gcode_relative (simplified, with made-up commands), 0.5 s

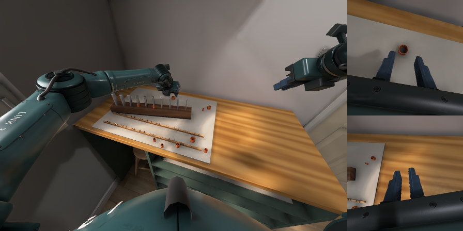R 473 -349 232, 64 0 -76, 0 -100 0, 15. L 694 25 64, 59 -19 -79, -30 -95 0, 38. Base. Head 1 42. Camera 113 2 418, 74 2 -67, 3 -100 0

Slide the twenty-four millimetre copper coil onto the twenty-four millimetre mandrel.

T2 G91 G1 X6.8 Y-0.8 Z-7.5
